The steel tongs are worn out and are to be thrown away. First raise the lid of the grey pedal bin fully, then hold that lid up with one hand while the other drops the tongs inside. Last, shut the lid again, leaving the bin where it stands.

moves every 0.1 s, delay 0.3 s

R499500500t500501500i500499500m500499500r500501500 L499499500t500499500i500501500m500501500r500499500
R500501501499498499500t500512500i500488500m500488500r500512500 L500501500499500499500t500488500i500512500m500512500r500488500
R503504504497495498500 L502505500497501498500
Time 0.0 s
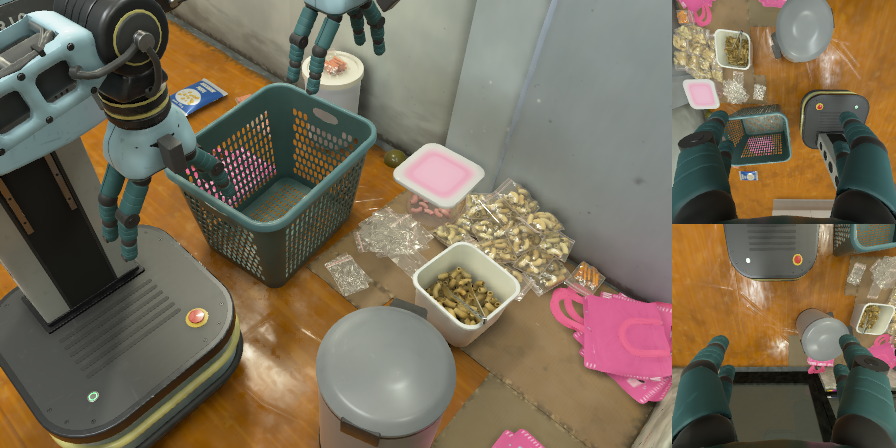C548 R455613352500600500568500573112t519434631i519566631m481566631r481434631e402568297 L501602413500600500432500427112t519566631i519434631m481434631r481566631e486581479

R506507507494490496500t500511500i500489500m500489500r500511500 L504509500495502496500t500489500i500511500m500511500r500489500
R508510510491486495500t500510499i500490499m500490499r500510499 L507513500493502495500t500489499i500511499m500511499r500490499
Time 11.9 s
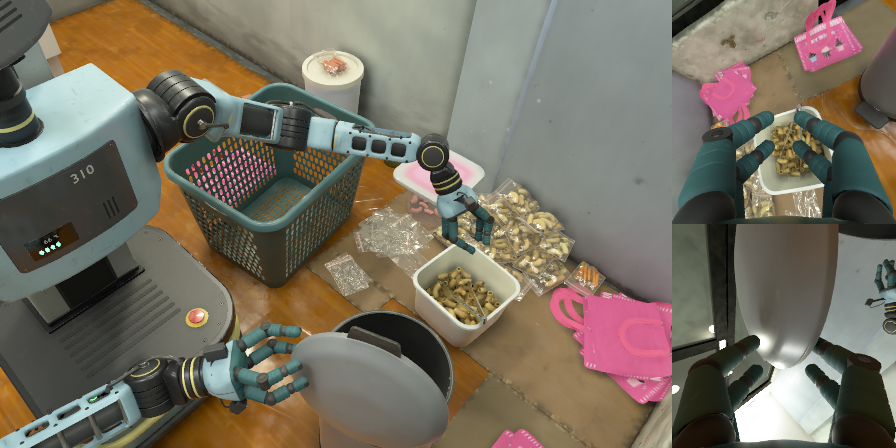C548 R487683342597479513492525597045t519468631i519530631m481532631r481468631e373677292 L578727437547577457414529458020t519518631i519482631m481482631r481518631e476678470

R497501494t500504498i500489499m500494498r500506498 L500499500
R498500497502500499500t500506497i500483497m500490496r500510496
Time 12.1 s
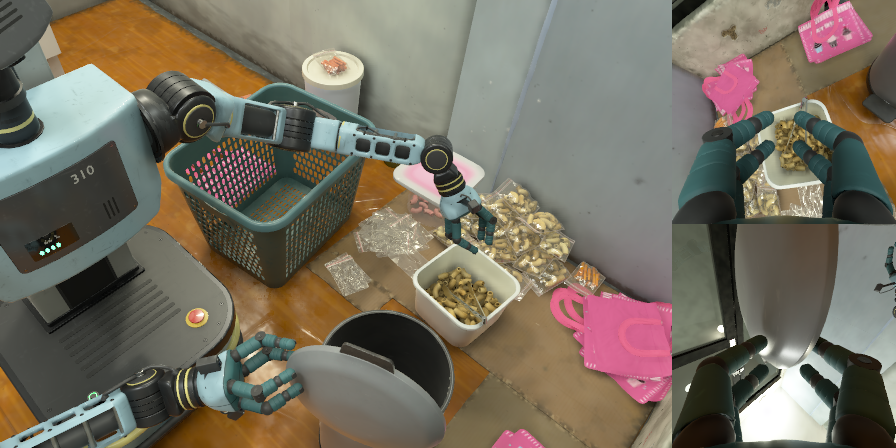C548 R486683338596475511493517598038t519477631i519531631m481524631r481476631e371678292 L579729439548579461415531458020t519518631i519482631m481482631r481518631e478678470

Rt500508498m500489496r500511496
Rt500508498i500486497m500491497r500509497
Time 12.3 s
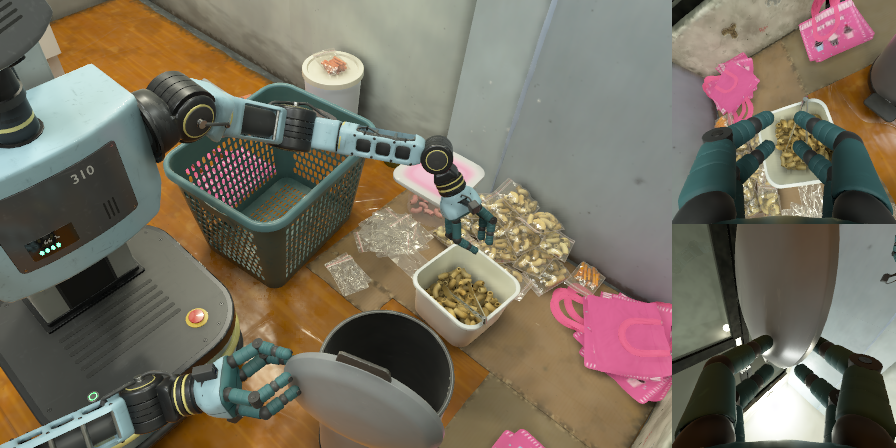C548 R485683336595472510493513599034t519481631i519532631m481519631r481481631e370678292 L580729439548579461415531458020t519518631i519482631m481482631r481518631e478678470

Rt500507498i500486497m500496499r500504499
hold
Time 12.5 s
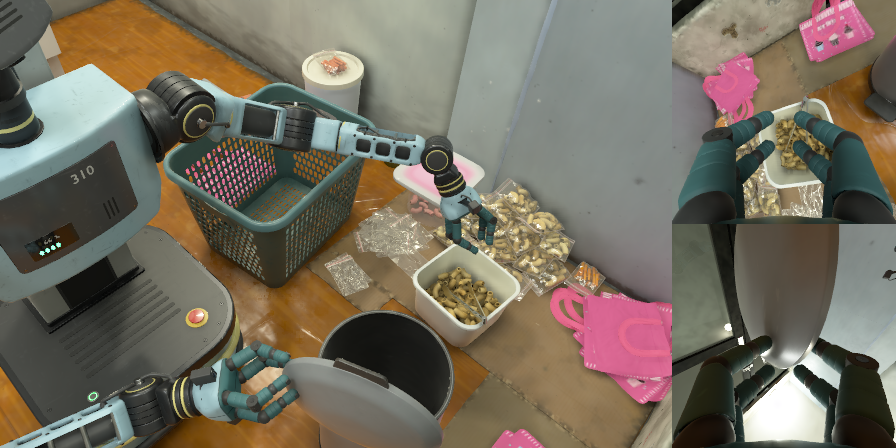C548 R485684336595471510493511599031t519481630i519528631m481516630r481484630e370678292 L580729439548579461415531458020t519518631i519482631m481482631r481518631e478678470

L499499500
Le501495504
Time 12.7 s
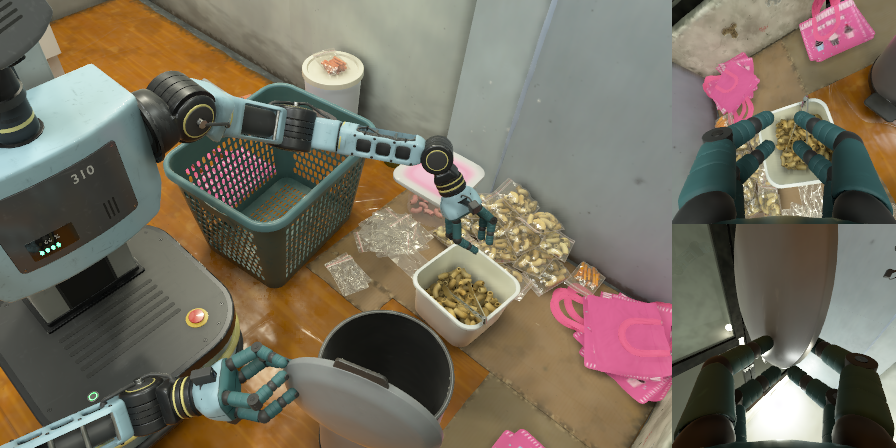C548 R484684336595471510493511599030t519482630i519528631m481510627r481490627e370678292 L580729439548579461415531458020t519518631i519482631m481482631r481518631e478678470

Le504484511
Le508471517
L499499500e511462519
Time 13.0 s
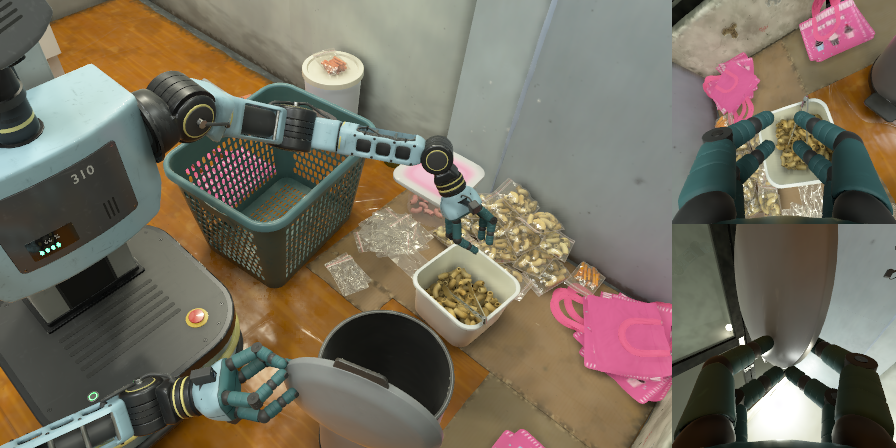C548 R484684336595471509493511599029t519482630i519528631m481509627r481492627e370678292 L580729439548579461415531458020t519518631i519482631m481482631r481518631e478678470

Le513458516
L499499500e514458511
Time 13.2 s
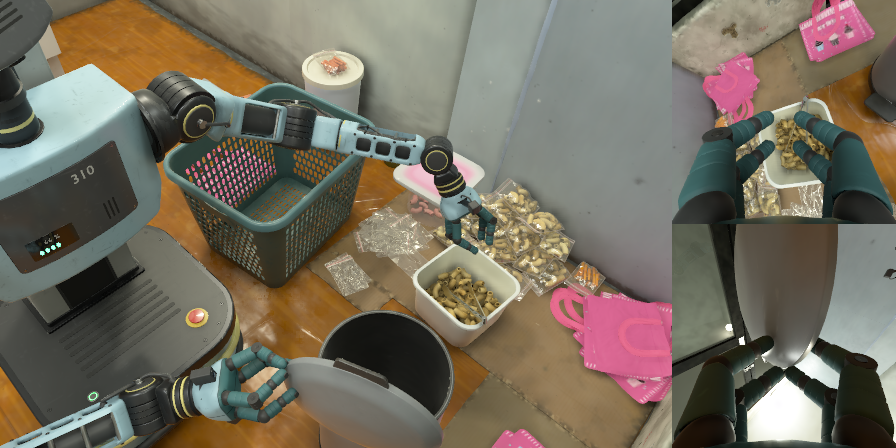C548 R484684336595471509494511599029t519482630i519528631m481509627r481492627e370678292 L580729439548579461415532458020t519518631i519482631m481482631r481518631e478676471

R500499499500500500500 Le514461506
Le515466501
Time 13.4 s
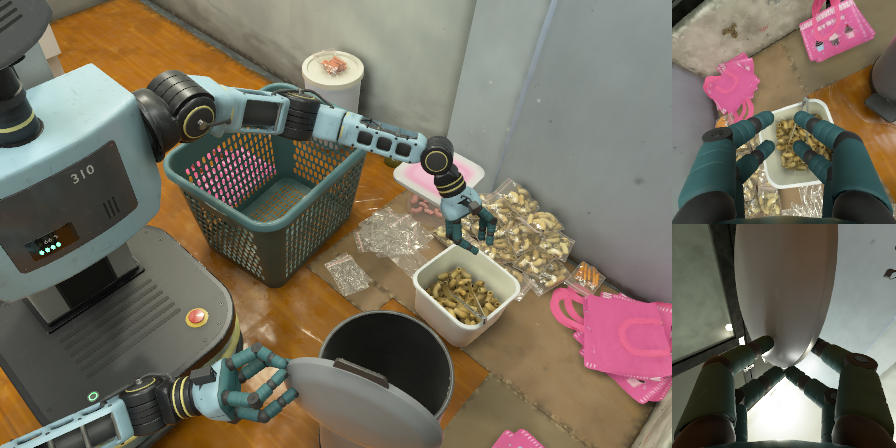C548 R484683336595471509494511599029t519482630i519528631m481509627r481492627e370678292 L580729438548579461415532458020t519518631i519482631m481482631r481518631e480670474

Le512471499
Le511477497
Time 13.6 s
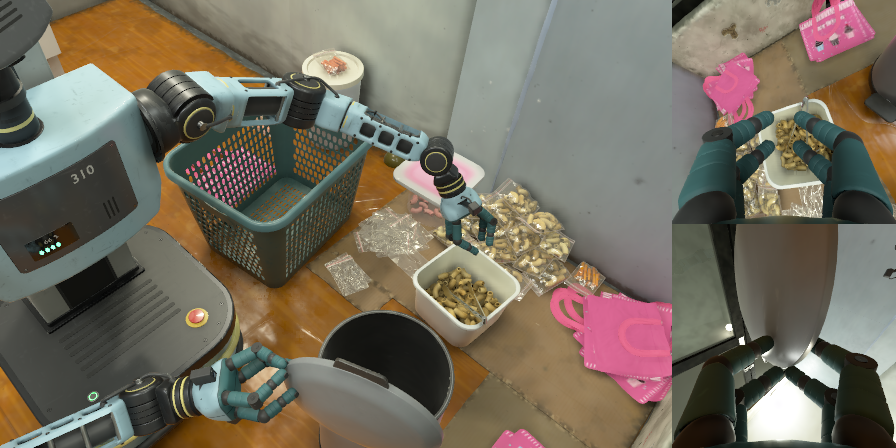C548 R484683336595471509494511599029t519482630i519528631m481509627r481492627e370678292 L580729438548579461415532458020t519518631i519482631m481482631r481518631e482663476

L499498502e508482497
Le505485497
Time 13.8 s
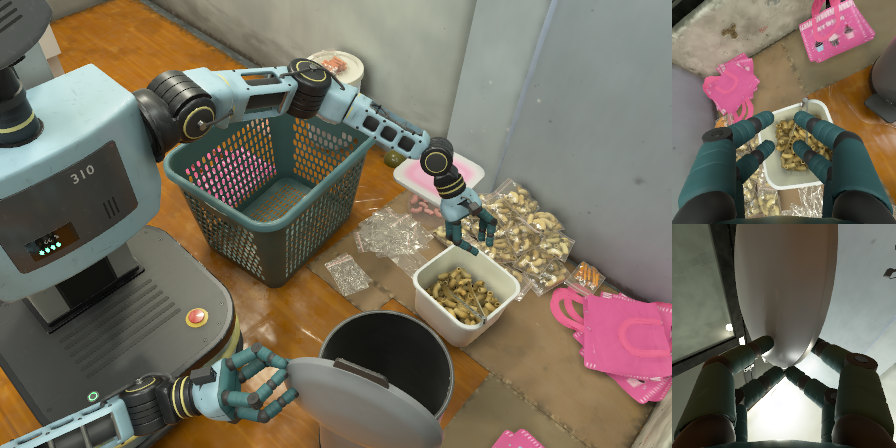C548 R484683336595471509494511599029t519482630i519528631m481509627r481492627e370678292 L580729438548579461415532458020t519518631i519482631m481482631r481518631e484657477

hold
hold
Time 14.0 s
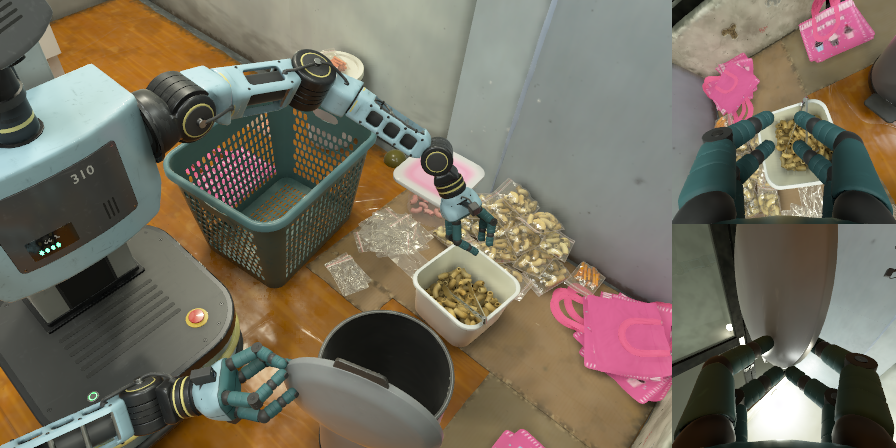C548 R484684336595471509494511599029t519482630i519528631m481509627r481492627e370679292 L580729438548579461415532458020t519518631i519482631m481482631r481518631e486653477

L499500501
hold
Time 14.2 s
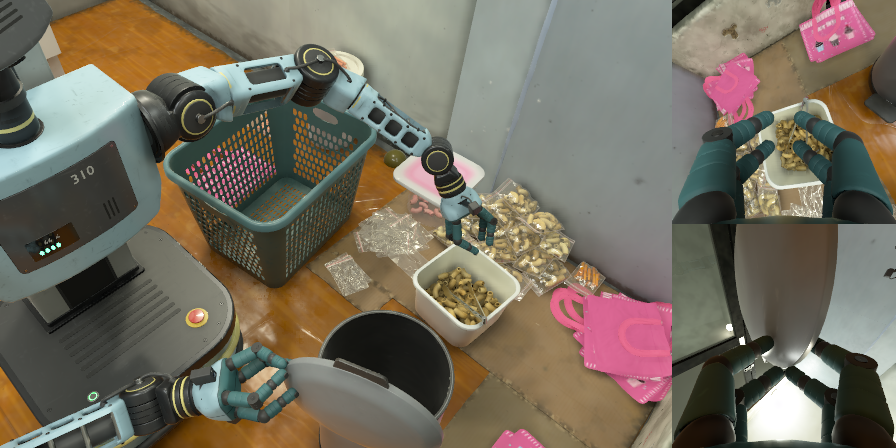C548 R484683336595471509494511599029t519482630i519528631m481509627r481492627e370679292 L580729438548579461415532458020t519518631i519482631m481482631r481518631e487650476

hold
hold
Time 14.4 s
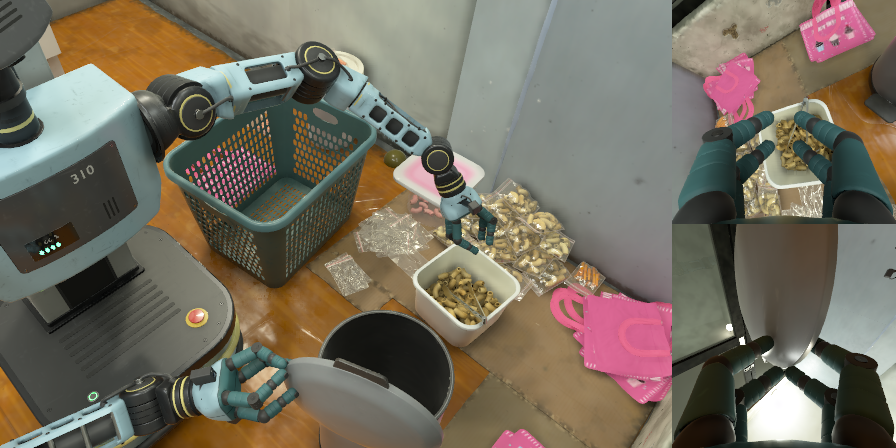C548 R484683336595471509494511599029t519482630i519528631m481509627r481492627e370678292 L580729438548579461415532458020t519518631i519482631m481482631r481518631e488649476

hold
Rt500505499i500485496
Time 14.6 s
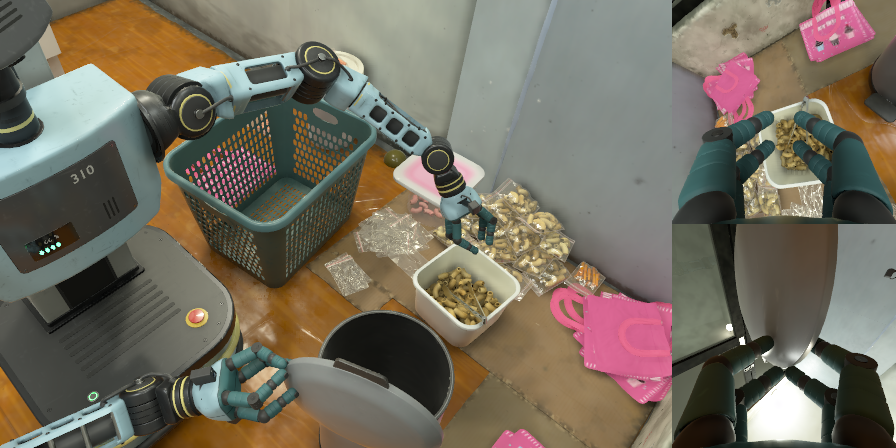C548 R484683336595471509494511599029t519482630i519528631m481509627r481492627e370678292 L580729439548579461415531458020t519518631i519482631m481482631r481518631e488649476

Re500502499 L499502500e500503500
L499505500e500507500
Re500507497 L500508500e500510500
Re500508497 L500511500e500513500
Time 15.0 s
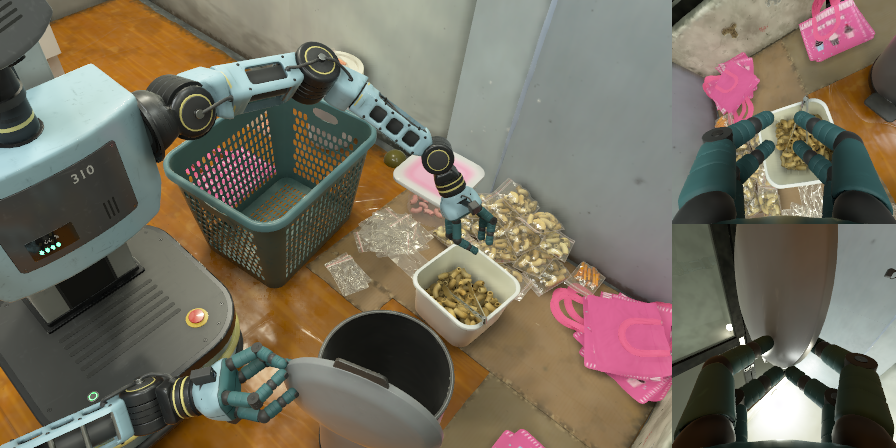C548 R484683336595471509494511599029t519482630i519528631m481509627r481492627e370678292 L580729439548579461415531458020t519518631i519482631m481482631r481518631e488649476

Re499510496 L500514500e500516500
R500498500e499512496 L499517500e500519500
